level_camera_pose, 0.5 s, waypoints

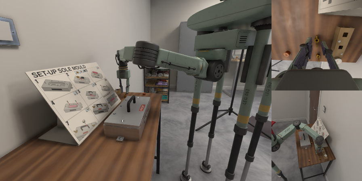R -91 254 843, 0 100 0, -98 0 20, 29. Base. Camera 1109, -1 29 96, 100 4 0
R477564461500600500402500520029 B500500500

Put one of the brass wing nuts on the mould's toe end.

R477571461
